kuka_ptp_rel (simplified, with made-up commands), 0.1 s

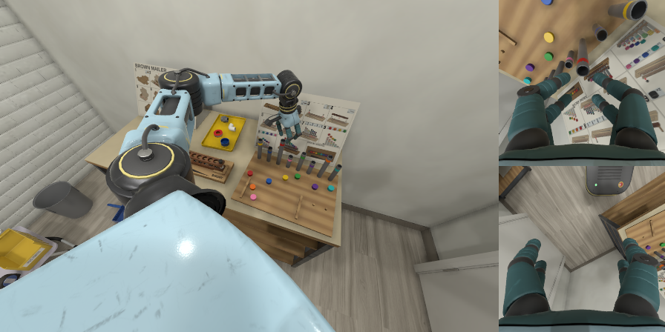R joints -12 123 35 120 127 -90 -46, 365 -263 406, 0 0 -100, 0 100 0, 112, tips 19 -66 131, 19 66 131, -19 66 131, -19 -66 131. L joints 81 66 -87 89 -95 73 98, 542 371 193, 20 -6 -98, 26 96 0, 31, tips 19 23 131, 19 -24 131, -19 -23 131, -19 24 131. Torso joints 730. Base. Head 52 53. Camera 99 59 663, 37 48 -80, 79 -61 0

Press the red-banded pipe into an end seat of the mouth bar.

R: PTP_REL {A1 0.06, A2 -0.06, A3 -0.02, A4 0.05, A5 -0.02, A6 -0.03, A7 0.01}
L: PTP_REL {A1 -0.43, A2 -0.08, A3 -0.13, A4 -0.11, A5 -0.18, A6 -0.53, A7 0.02}
L: GRIP(22.9)
L: SET_thumb({thumb_x 0.0, thumb_y -2.1, thumb_z -0.6})
L: SET_index({index_x 0.0, index_y 2.3, index_z -0.6})
L: SET_middle({middle_x 0.0, middle_y 2.8, middle_z -0.6})
L: SET_ring({ring_x 0.0, ring_y -2.4, ring_z -0.6})
